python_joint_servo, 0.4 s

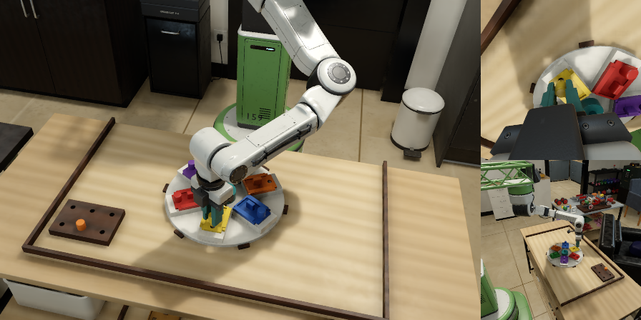R joints -55 63 99 91 -62 -83 -10, 774 16 87, 0 0 -100, -50 -87 0, 20. Torso joints 505. Base. Camera 1524 223 986, -73 -14 -67, -21 98 3
arm.servo_j([-0.966, 1.097, 1.731, 1.595, -1.087, -1.442, -0.178])
arm.gripper.move(0.020)
torso.move(0.505)
base.move(0.000, 0.000, 0.000)

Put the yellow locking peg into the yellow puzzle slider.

arm.servo_j([-0.962, 1.084, 1.736, 1.574, -1.076, -1.428, -0.168])
arm.gripper.move(0.000)
